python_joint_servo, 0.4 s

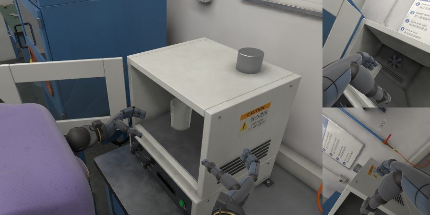R joints 20 41 6 124 -107 40 -98, 501 -253 397, 28 95 11, 96 -28 -4, 83, tips 17 -11 104, 26 92 107, 7 92 107. L joints 23 12 -45 140 -38 -81 112, 459 88 308, 80 -56 -24, -60 -78 -17, 74, tips 17 5 106, 26 -85 107, 7 -85 107. Torso joints 370. Camera 131 -544 834, 46 70 -55, 84 -55 -1
right.servo_j([0.351, 0.716, 0.098, 2.167, -1.862, 0.704, -1.702])
right.gripper.move(0.083)
right.move_thumb(0.017, -0.011, 0.104)
right.move_index(0.026, 0.092, 0.107)
right.move_middle(0.007, 0.092, 0.107)
left.servo_j([0.398, 0.215, -0.784, 2.443, -0.667, -1.420, 1.955])
left.gripper.move(0.074)
left.move_thumb(0.017, 0.005, 0.106)
left.move_index(0.026, -0.085, 0.107)
left.move_middle(0.007, -0.085, 0.107)
torso.move(0.370)

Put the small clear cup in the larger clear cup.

right.servo_j([0.349, 0.716, 0.098, 2.167, -1.862, 0.704, -1.703])
left.servo_j([0.400, 0.218, -0.794, 2.445, -0.673, -1.428, 1.960])
left.gripper.move(0.075)
left.move_thumb(0.016, 0.004, 0.106)
